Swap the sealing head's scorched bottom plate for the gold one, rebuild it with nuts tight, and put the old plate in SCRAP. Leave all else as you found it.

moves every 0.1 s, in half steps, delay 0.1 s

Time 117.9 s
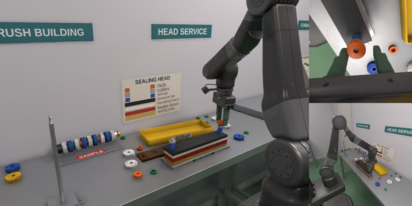C518 R573598490500600500476500597045e578478421

R458500513
R469498533502500502500
R489498546
R513500542
R531500529
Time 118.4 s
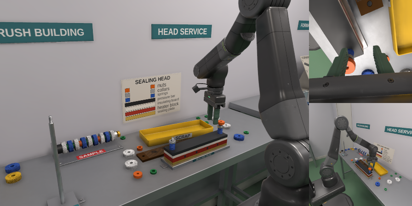C518 R565598496500600499477500597044e575480426

R545500517
R548500504
R542500487
R533500469
R519500455
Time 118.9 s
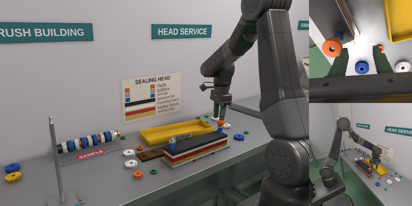C518 R576598499499600501477499597043e580480427

R500500452
R477500461
R459500473
R452500490
R454500499
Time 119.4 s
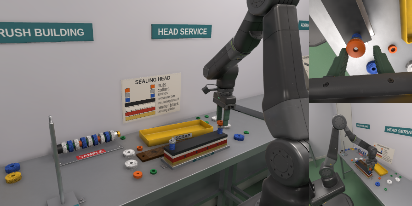C518 R572598490500600500476500597045e578478421

R463500517
R475500537
R495500546
R515500542
R533500529
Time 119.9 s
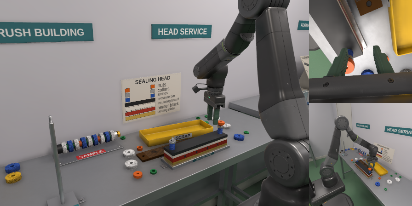C518 R565598496499600499477500597044e575481427

R546500515
R548500498
R544500485
R533500467
R515500456
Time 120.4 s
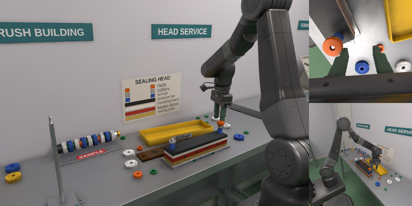C518 R576598499499600500477499597044e580480427

R493500456
R473502461
R457500473
R458500485
R488500488
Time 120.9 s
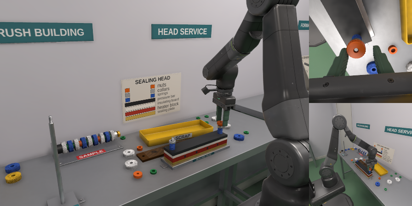C518 R572599490500600500476500597044e578478421

R514500490
R516500491
hold
R500498498
R500498498500500500478
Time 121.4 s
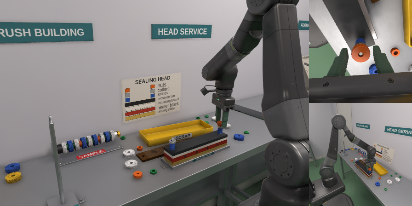C518 R573599488500600500476500597044e579477420

hold
hold
hold
hold
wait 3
R500500498500544500500
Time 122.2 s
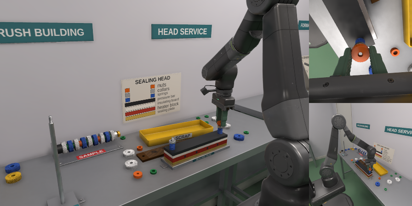C518 R573599488500600500476500597030e579477420

R500500498500590500500
R500500498500604500500
R500500498500604500500
R500500498500604500500
R500500498500604500500
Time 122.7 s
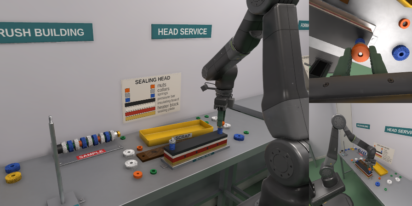C518 R573599488500600500564500577030e579477420

R500500498500604500500
R500500498500604500500
R500500498500604500500
R500500498500604500500
R500500498500604500500
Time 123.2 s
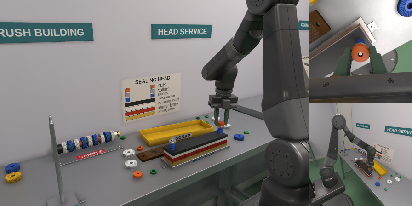C518 R573599488500600500599500487030e579477420

R500500498500604500500
R500500498500604500500
R500500498500604500500
R500500498500606500500
R502500498500602500500
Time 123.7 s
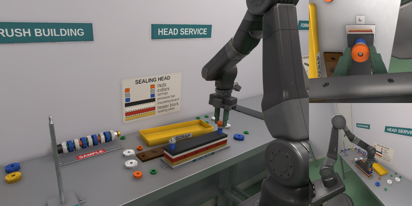C518 R573599488500600500544500410030e579477420

R502500498500578500500
R502500498500552500500
R500498498500484500500
hold
hold
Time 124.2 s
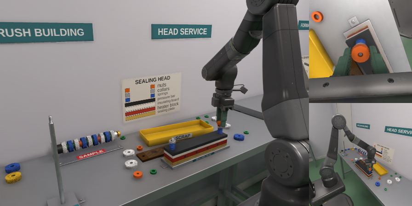C518 R573599488500600500522500403030e579477421

hold
hold
R500498498500498500520
hold
hold
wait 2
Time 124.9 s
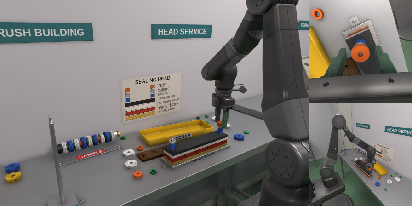C518 R573599488500600500523500403050e579477420

hold
R496476496500476500500
R488456490500450500500
R467458475500434500500
R447470462500426500500
R430484450500420500500
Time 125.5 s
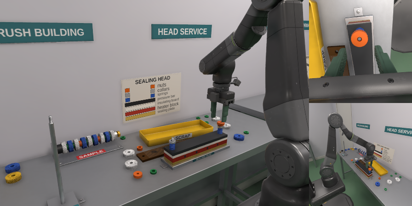C518 R566591484500600500565500424050e579474412

R422494444500418500500
R420500443500420500500
R420500445500420502500
R420500445500420502500
R418500445500420500500
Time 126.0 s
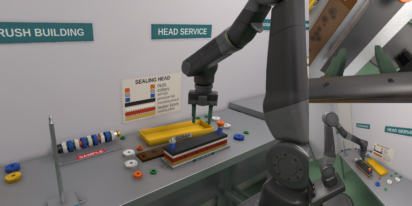C518 R543590469500600501600500492050e574473404

R418500443498420500500
R420500443498420500500
R420500445500420500500
R420498445500420502500
R420498445498420502500
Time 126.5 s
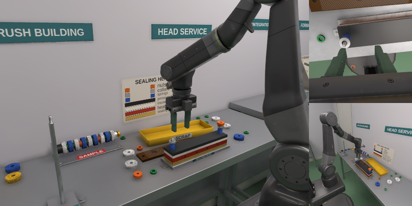C518 R520590453500600501576499565050e568473399

R420500445498420500500
R418500445498420500500
R420500445500420500500
R424504446500420502500
R428508450498420502500
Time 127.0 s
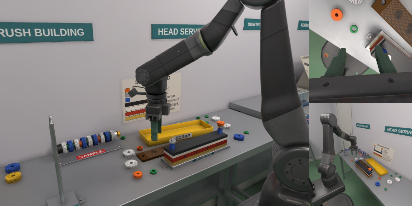C518 R498591438500600501509499600050e558476396

R437522458498428500500
R449542466500442500500
R467568477500468502500
R484584487500490502500
R494576494
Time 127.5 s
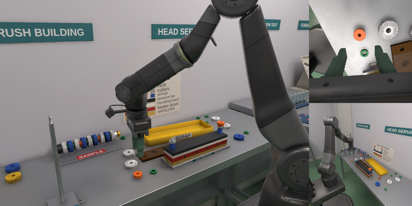C518 R485605430500600501466500594050e543482396

R500554498
R502526500
R504506502
hold
R502498500
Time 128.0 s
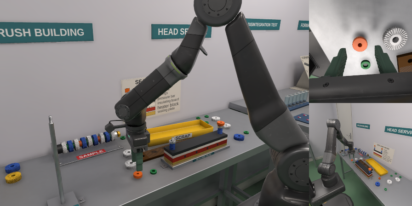C518 R485613430500600501466500594050e538485397

R502502498500500500496
R504520498
R504538500
R502542500
R502536500
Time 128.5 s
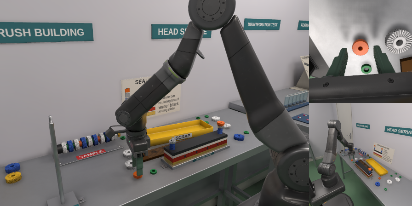C518 R485620429500600500466500594046e533488399

R504524498498500500500
R502512500
R502504500
hold
R502498500500500502476
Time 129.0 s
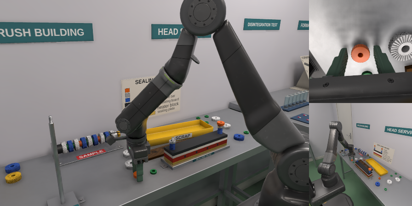C518 R485624429500600500466501594046e531490400

R502498500
hold
hold
hold
hold
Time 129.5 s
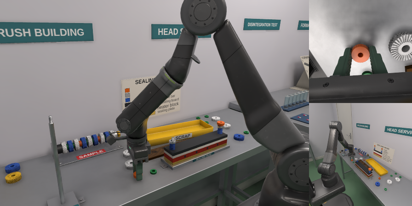C518 R485624429500600500466500594030e531490400

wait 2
R502474500500482500500
R502448500500462500500
R504424500500444500500
R504410500500430500500
R506404502500422500500
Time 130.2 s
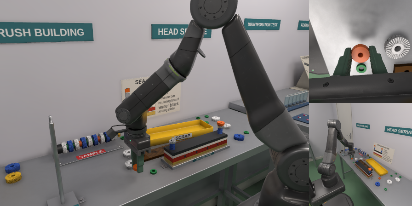C518 R485611429500600500437500578030e541483397

R512410508500420500500
R525426517500422500500
R539444529500422500500
R557466540500420500500
R572484550500420500500
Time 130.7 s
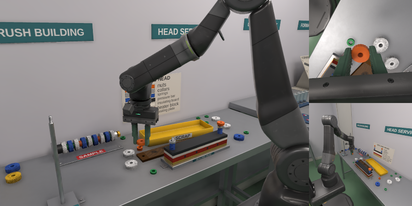C518 R492591434500600499401500513030e556476395

R578494556500420500500
R580498557502422500500
R576500554502428500500
R566504546500436500500
R543516531500458500500
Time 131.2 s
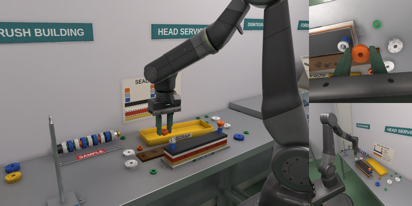C518 R513590449500600499417499444030e565474399

R523524515502480500500
R510516506502492500500
hold
hold
R500500498
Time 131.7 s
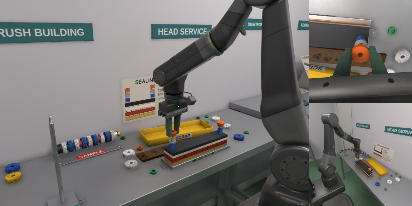C518 R517594452500600500427500432030e565474401

hold
hold
R502506498
R502516498
R502518498
R502516500
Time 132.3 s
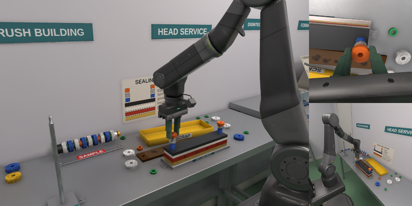C518 R518597452500600500427500432030e563475402

hold
R502502498
hold
hold
R500502498500548500500
R500502498500600498500
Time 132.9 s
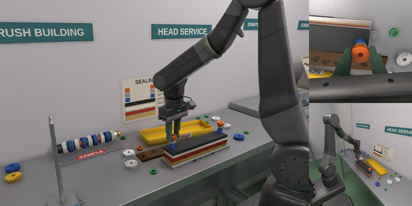C518 R518598452500600500417500444030e562475402

R500502498500616500500
R502502498500618500500
R502502498500618498500
R502502498500618500500
R502502498500620500500
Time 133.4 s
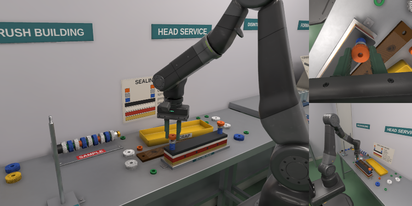C518 R517598452500600500413500549030e562475402

R502502498500620498500
R502502498500618500500
R502502498500618500500
R502502498498618500500
R502502498498610500500
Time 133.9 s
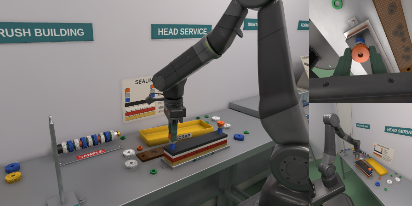C518 R517598452500600500507500600030e562475402

R502502496500570500500
hold
hold
hold
R502498498500500500500
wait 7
R502498498500500500514
hold
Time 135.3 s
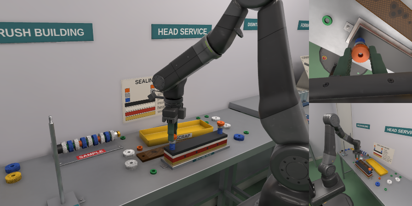C518 R517598452500600500536500593030e562475402

hold
hold
R502500500500490500500
R502502498498450500500
R502502498498410500500
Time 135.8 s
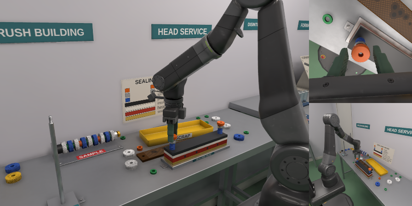C518 R517598452500600500520500598044e562476402

R502500498500394500500
R502500500500392500500
R500498500500392500500
R500498502500402500500
R502498514500442502500
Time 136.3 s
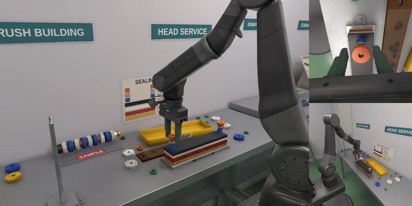C518 R517598452501600500428501570044e562476402

R501498522
R488498502500498500500
R475498479
R465498475
R460498487
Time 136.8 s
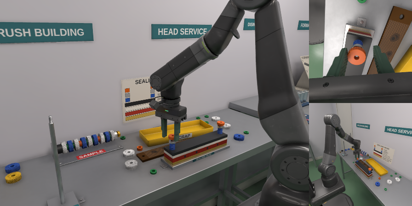C518 R514598451501600499423501564046e560476403

R456498511
R463498529
R485498540
R507500542
R525500541
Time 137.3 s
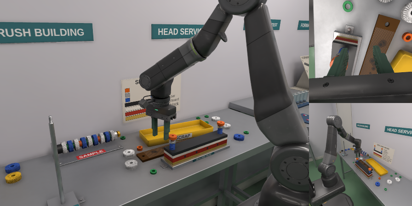C518 R506598458500600499423500564044e555479407

R537500533
R540500515
R544500495
R543500475
R531500461
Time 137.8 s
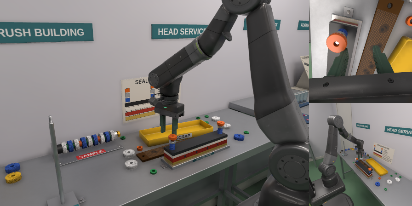C518 R517598461500600500423500563044e560477407

R505500454
R481500455
R467500463
R463500473
R460500493
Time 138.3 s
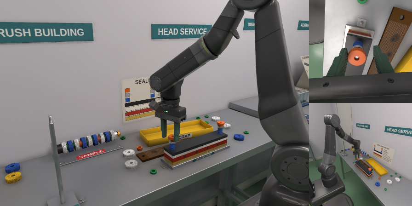C518 R513599451501600499423501563045e559476402

R458498513
R467498533
R487500542
R509500542
R527500537
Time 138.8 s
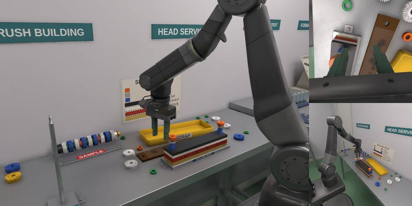C518 R507598458500600499423501564044e555479407

R539500527
R542500515
R546502493
R539502473
R521502459
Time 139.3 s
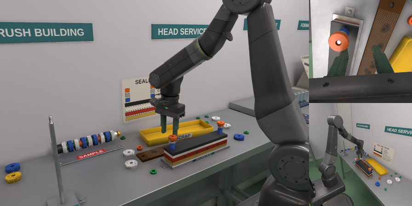C518 R517599461500600500423500564044e559477407

R501500454
R480500453
R473500463
R495500482
R516500499
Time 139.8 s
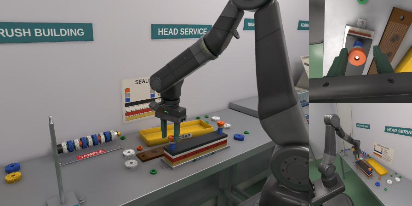C518 R515599452501600500423500563044e560476403

R518500503
hold
hold
R500498498500500500478
hold
hold
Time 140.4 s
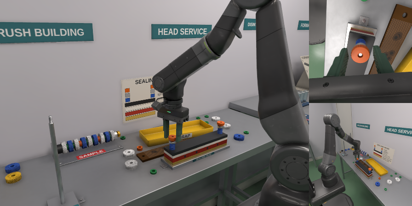C518 R517599452500600500423500564044e561476403

R502500500
hold
hold
hold
R502500500500500500490
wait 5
R502500500502544500500
R502500500502588500500
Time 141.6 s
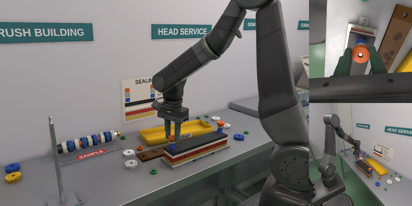C518 R517599452500600500433501574030e561476403

R502500500500602500500
R502500500500604500500
R502500500502604500500
R502500500502604500500
R504500498502604500500
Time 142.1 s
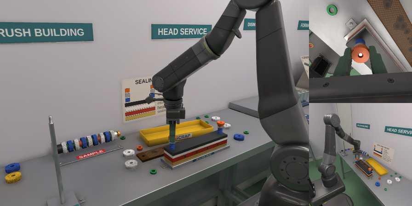C518 R517599452500600499525501597030e561476403

R504500498502604500500
R502500498500604500500
R502500496500604500500
R502500496500604498500
R502500496500606498500
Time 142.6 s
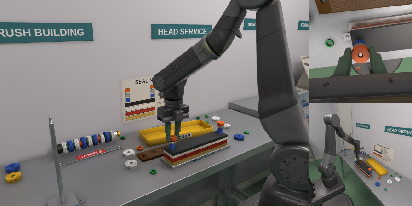C518 R517599453500600499595500532030e561476403

R502500496500606498500
R500500496500604498500
R500500496500604500500
R500500496500606500500
R500500496500608500500
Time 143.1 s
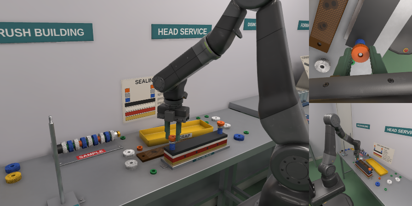C518 R517599452500600500579500439030e561476403

R500500500500500500500
R502500500
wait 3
R502498500500496500520
hold
hold
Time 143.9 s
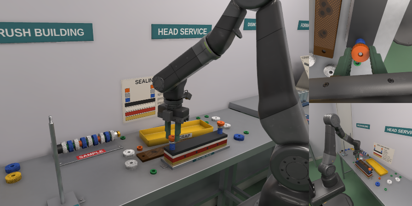C518 R517599452500600500578500438030e561476403

hold
hold
hold
hold
hold
